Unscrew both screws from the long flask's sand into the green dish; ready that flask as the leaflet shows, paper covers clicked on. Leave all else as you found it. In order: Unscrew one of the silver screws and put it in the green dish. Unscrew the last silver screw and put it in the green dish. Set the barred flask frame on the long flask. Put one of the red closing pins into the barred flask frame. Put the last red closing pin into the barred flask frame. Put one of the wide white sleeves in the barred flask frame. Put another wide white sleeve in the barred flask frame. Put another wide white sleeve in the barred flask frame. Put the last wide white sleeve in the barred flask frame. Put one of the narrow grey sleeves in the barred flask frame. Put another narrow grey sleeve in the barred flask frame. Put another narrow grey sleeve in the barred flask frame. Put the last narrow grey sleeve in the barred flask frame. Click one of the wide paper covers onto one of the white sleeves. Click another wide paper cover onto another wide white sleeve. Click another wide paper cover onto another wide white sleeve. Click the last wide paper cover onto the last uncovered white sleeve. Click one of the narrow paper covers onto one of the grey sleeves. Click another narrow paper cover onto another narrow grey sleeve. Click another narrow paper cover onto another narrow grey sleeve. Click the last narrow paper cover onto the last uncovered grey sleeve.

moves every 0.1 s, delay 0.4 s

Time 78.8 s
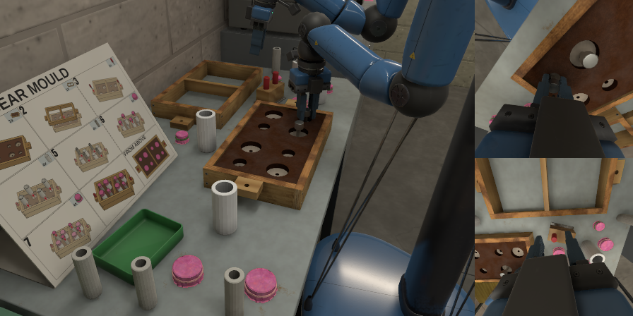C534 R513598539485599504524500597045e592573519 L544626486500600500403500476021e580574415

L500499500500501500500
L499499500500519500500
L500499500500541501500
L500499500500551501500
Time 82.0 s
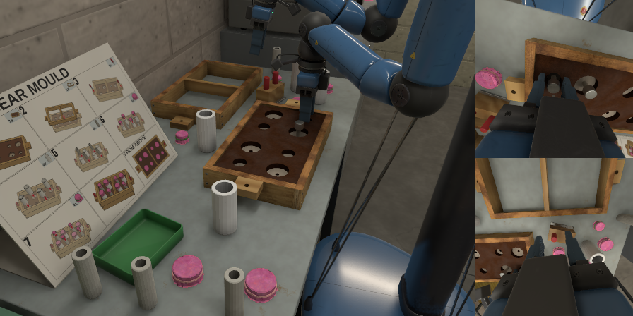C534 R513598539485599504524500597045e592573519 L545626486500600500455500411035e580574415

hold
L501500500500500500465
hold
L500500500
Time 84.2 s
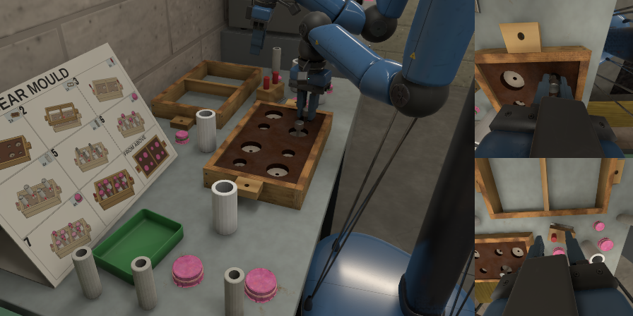C534 R513598539485599503524500597045e592573519 L545625487500600500588500453021e580574415

L501499499500446499500
L502499499500446499500
L502499499500446499500
L502499499500446499500
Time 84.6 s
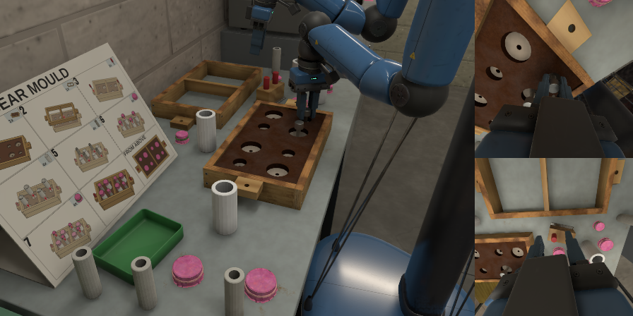C534 R513598539485599503524500597045e592573519 L544625487500600500594500534021e580574415

L502499499500446499500
L502499499500446499500
L502498500500446499500
L502498500501446500500
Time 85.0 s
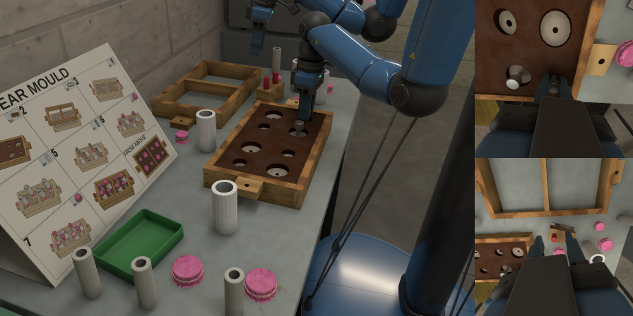C534 R513598539485599503524500597045e592573519 L544625486500600500538500592021e580574415

L502497500501446500500
L502497500501446500500
L502497500501446500500
L501496501501446500500
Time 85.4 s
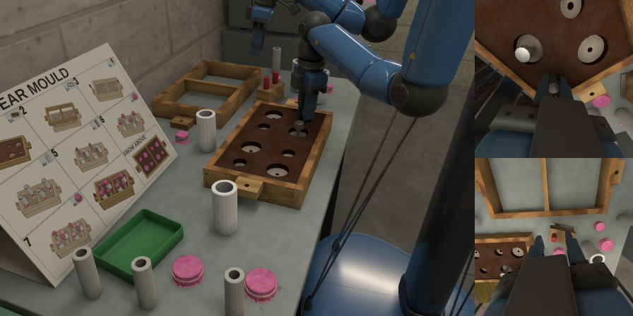C534 R513598539485599503524500597045e592573519 L544625486500600500457500590021e580574415

L501496501500446500500
L501496501500454500500
L501496501501476500500
hold
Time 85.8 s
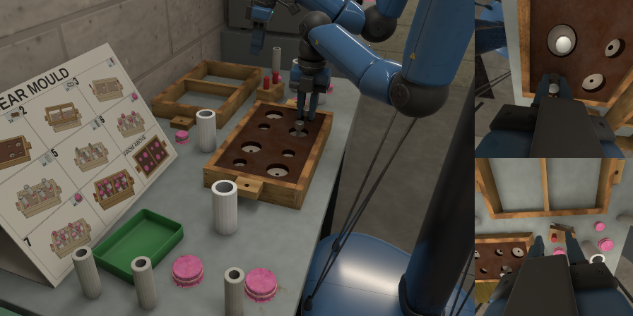C534 R513598539486599503524500597045e592573519 L544625486500600500404500529021e580574415

L501496501500499500500
hold
hold
L501499500500500500500
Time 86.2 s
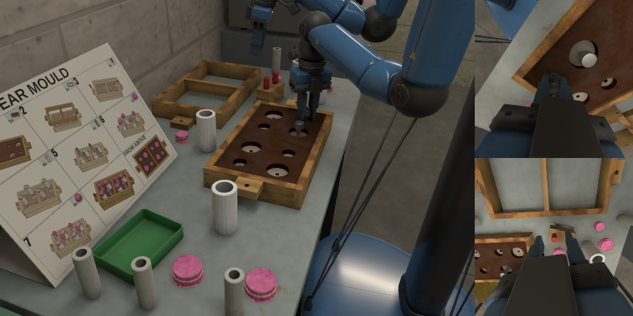C534 R513598539485599504524500597045e592573519 L545625486500600500403500477021e580574415

hold
hold
hold
L500500500
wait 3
L500500500500500500514
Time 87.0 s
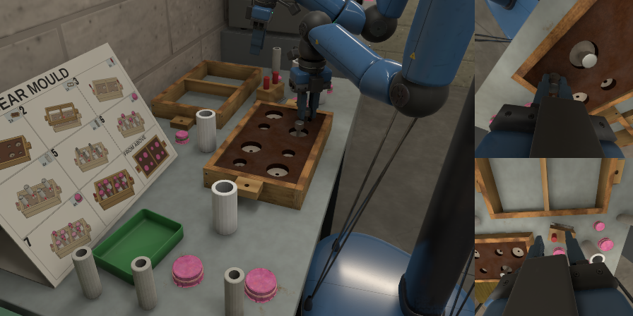C534 R513598539485599504524500597045e592573519 L545625486500600500403500476021e580574415

hold
hold
hold
hold
hold
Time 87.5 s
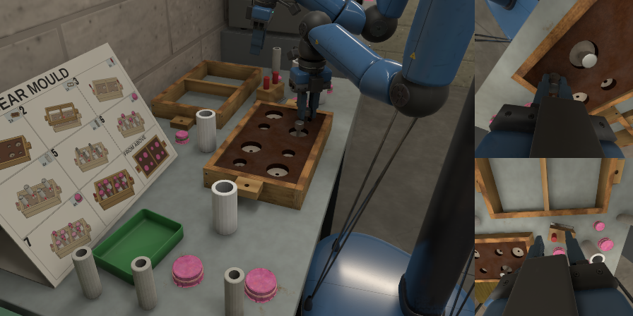C534 R513598539485599504524500597045e592573519 L545625486500600500403500476021e580574415

L501499500500503500500
L501498500500522500500
L500497500501543500500
L500497501501552500500
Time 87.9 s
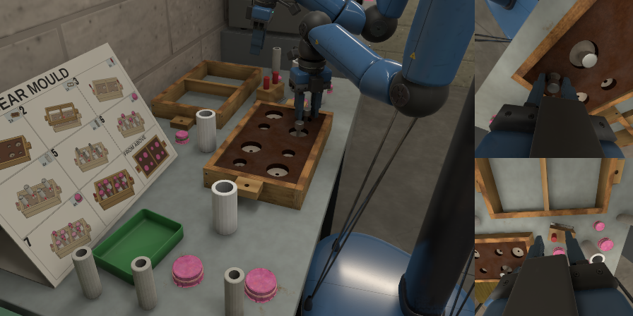C534 R513598539485599504524500597045e592573519 L545625486500600500403500476035e580574415

L500499500500553500500
L500500500500554500500
L500500500500554500500
L500500500500554500500
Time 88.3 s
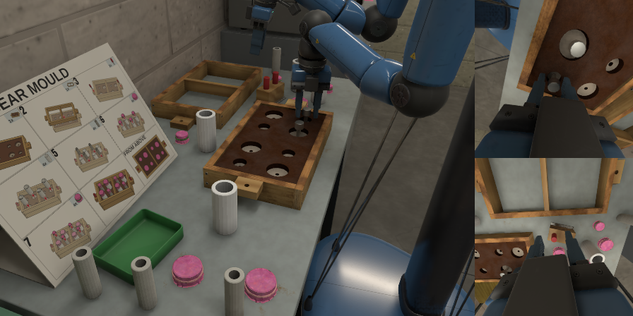C534 R513598539485599504524500597045e592573519 L545624486500600501402500520035e580574415

L500500500500554500500
L500500500500554500500
L500500500500554500500
L500500500500554500500
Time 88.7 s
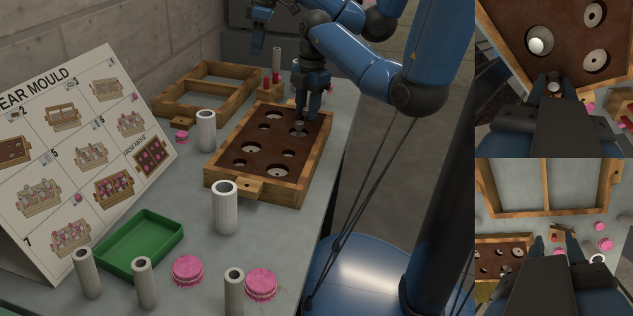C534 R513598539485599504524500597045e592573519 L545624486500600500449500586035e580574415

L500500500500555500500
L500500500500555500500
L501500500501554500500
L501500500501554500500
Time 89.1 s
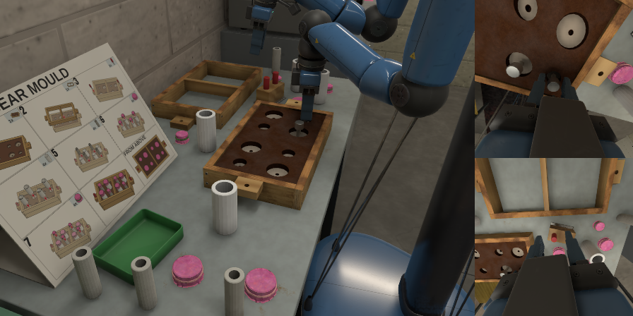C534 R513598539485599504524500597045e592573519 L545624486500600500529500596035e580574415

L500500499500554501500
L500500500500554501500
L500500500500554500500
L500500500500554500500
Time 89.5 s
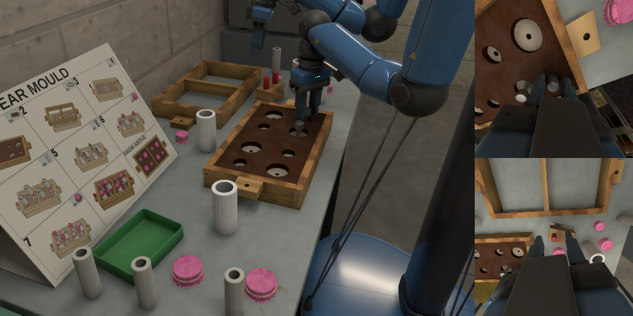C534 R513598539485599504524500597045e592573519 L545625486501600501591499542035e580574415

L500500500500554500500
L500500500500554500500
L500499500500554500500
L500499500500554500500
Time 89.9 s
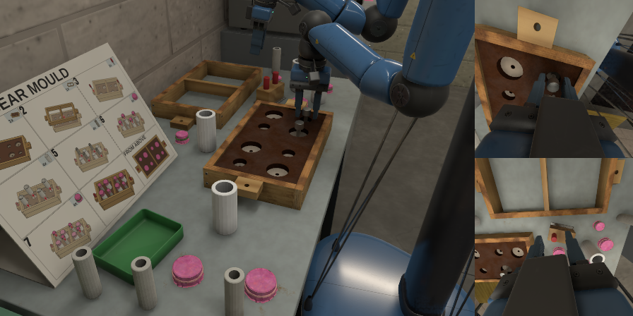C534 R513598539485599504524500597045e592573519 L545625486500600500592500461035e580574415

L500500500500554500500
L500500500501554500500
L500500500501555500500
L500500500500554501500
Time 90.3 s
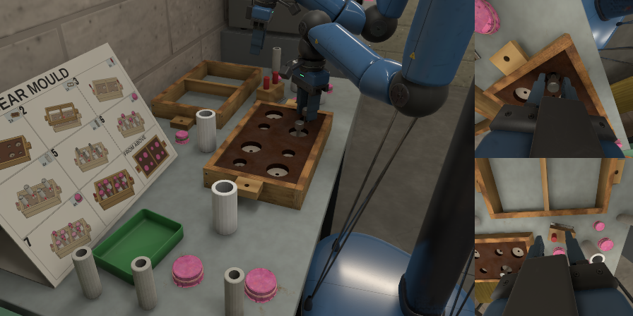C534 R513598539485599504524500597045e592573519 L545625486501600500533500406035e580574415

L500500500500551501500
L500500500500533500500
L500500500500512500500
hold
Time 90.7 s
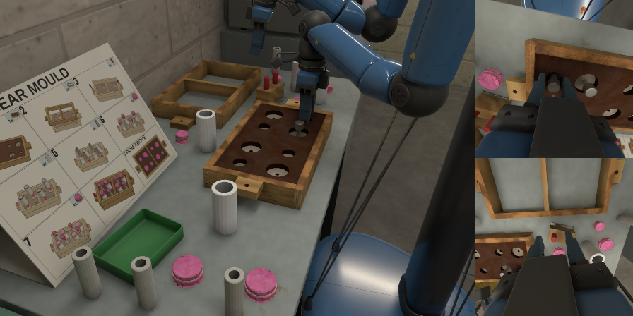C534 R513598539485599504524500597045e592573519 L545625486500600500452500412035e580574415

hold
L500500500500500500465
hold
hold
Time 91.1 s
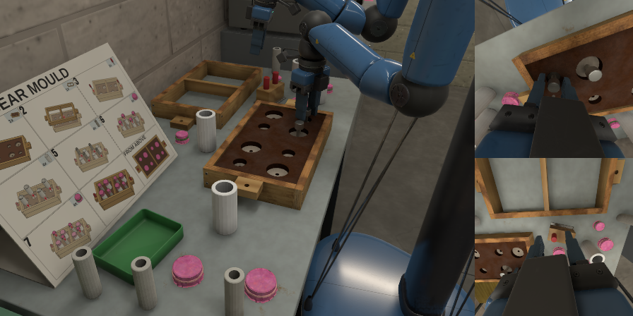C534 R513598539485599504524500597045e592573519 L545625486500600500422500438035e580574415

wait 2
L501499500
L501499500500489500500
L501499500500468500500
L501499500500452500500
L501499500500447500500
